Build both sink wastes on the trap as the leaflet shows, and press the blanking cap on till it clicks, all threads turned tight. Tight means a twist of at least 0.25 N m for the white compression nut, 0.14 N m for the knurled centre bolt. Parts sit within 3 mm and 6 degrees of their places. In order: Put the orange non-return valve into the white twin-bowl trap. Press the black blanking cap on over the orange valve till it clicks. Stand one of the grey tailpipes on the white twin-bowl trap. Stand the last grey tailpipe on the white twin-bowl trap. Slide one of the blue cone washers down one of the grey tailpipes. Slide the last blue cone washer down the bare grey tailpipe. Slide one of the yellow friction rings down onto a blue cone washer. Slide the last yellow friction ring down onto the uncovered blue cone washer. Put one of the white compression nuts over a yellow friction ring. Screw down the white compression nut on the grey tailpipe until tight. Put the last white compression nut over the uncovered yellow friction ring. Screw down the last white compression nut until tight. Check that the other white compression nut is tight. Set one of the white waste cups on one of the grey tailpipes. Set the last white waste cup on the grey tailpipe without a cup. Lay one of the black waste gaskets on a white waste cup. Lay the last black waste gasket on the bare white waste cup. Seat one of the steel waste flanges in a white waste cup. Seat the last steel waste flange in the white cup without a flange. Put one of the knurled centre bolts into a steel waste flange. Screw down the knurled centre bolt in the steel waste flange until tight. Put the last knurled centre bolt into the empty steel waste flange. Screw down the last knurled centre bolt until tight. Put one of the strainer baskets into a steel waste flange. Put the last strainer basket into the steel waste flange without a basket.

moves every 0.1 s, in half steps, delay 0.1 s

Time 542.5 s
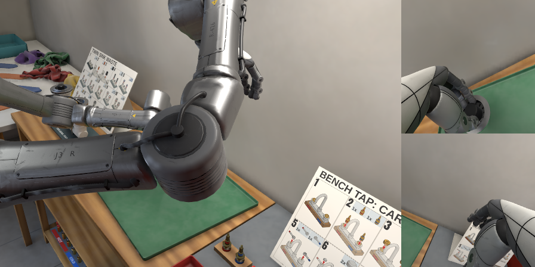C531 R520587444500600500589500545104t509490633i525612635m507613635r489613631e496565350 L491681540501600500435501424021t515470634i527433636m507432635r489453560e386646528

L409444546499502502500t501487497
L407442545
L406444542
L404446541
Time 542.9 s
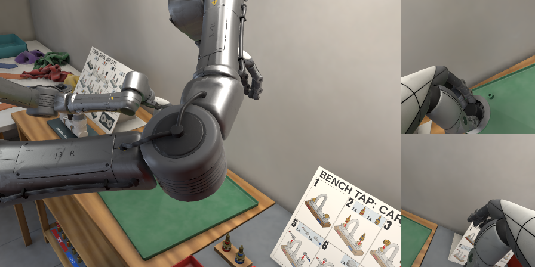C531 R520587444500600500589500545104t509490633i525612635m507613635r489613631e496565350 L472670549501600500434501425021t515470634i527433636m507432635r489453560e368643538

L403450540
L401454539
L399458538499502502500
L397462537
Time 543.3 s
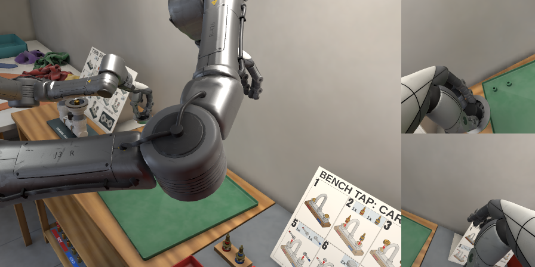C531 R520587444500600500589500545104t509490633i525612635m507613635r489613631e496565350 L452660558501600500434501425021t515470634i527433636m507432635r489453560e350638544

L395466538e398456515
L395470538
L393472537
L394476535499502502500
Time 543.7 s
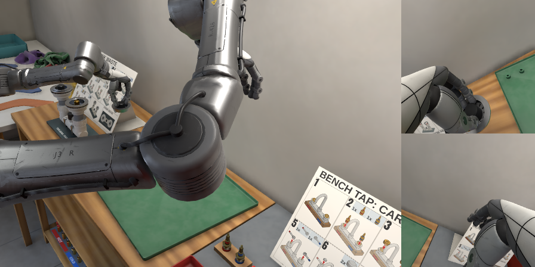C531 R520587444500600500589500545104t509490633i525612635m507613635r489613631e496565350 L431653567501600500434500425021t515470634i527433636m507432635r489453560e327629547

L392478534
L392480534
L393486533
L397490530502500501500
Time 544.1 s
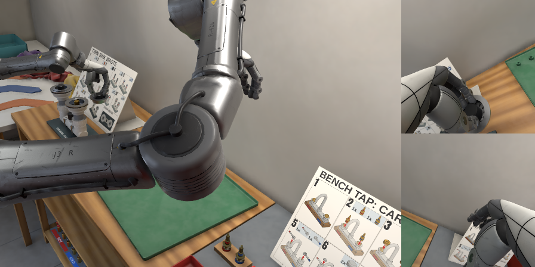C531 R520586444500600500589500545104t509490633i525612635m507613635r489613631e496565350 L408649574501600500433500426021t515470634i527433636m507432635r489453560e305621543

L410494523
L427500517501502503500
L454510509
L477516504
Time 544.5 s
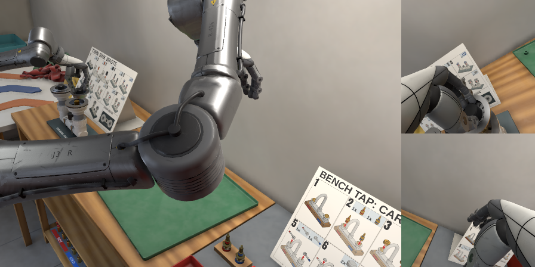C531 R520586444500600500589500545104t509490633i525612635m507613635r489613631e496565350 L389648580501600500432500427021t515470634i527433636m507432635r489453560e290620534

L491512500
hold
hold
hold
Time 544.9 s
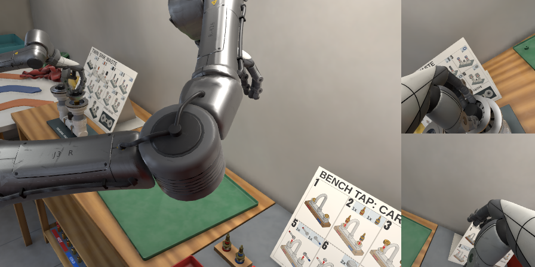C531 R520587444500600500589500545104t509490633i525612635m507613635r489613631e496565350 L386651581500600500432500427021t515470634i527433636m507432635r489453560e288621532

hold
hold
L500496496
L501496494
hold
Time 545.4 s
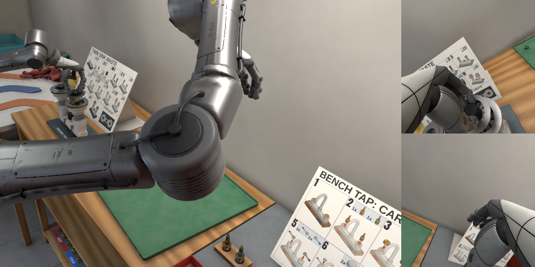C531 R520587444500600500589500545104t509490633i525612635m507613635r489613631e496565350 L386650581500600500432500427021t515470634i527433636m507432635r489453560e288621532

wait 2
L499498497
L498502499
L498504499
L498506499
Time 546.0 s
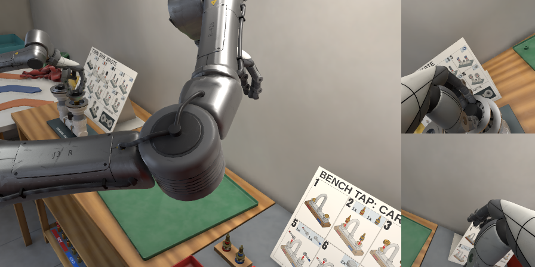C531 R520587444500600500589500545104t509490633i525612635m507613635r489613631e496565350 L386651581500600500432500427021t515470634i527433636m507432635r489453560e288621532

L499508497
L499508497
L499508497
L499508497
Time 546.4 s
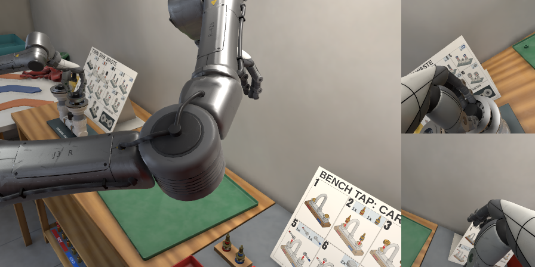C531 R520587444500600500589500545104t509490633i525612635m507613635r489613631e496565350 L386653581500600500432500427021t515470634i527433636m507432635r489453560e288622532

L499508497
L499508497
L497508496
L497508496
